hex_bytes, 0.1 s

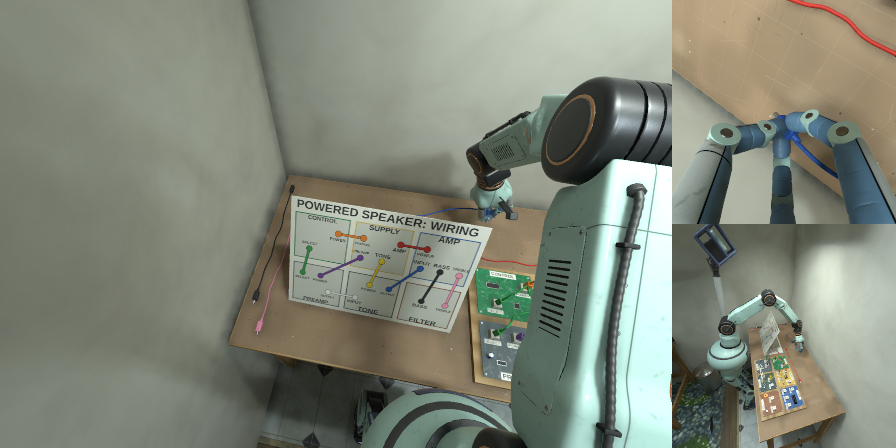R 441 669 463, 42 91 1, -88 40 26, 4, tips 0 -6 143, 11 4 146, -12 4 145. Base. Camera 754, 0 84 54, 100 0 0

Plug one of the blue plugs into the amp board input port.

79D6CF7A871B8188BAFFF800800800800800800800800800800800800
